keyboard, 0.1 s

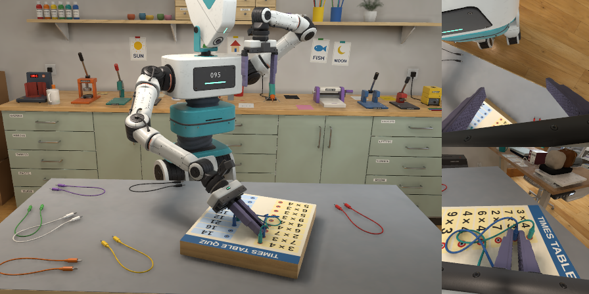R 120 589 1057, 69 53 -49, -58 0 -81, 11. L 156 247 1649, 0 100 0, 85 0 53, 128. Base. Camera 660, 0 30 95, 100 -1 0

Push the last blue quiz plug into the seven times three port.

R> z10
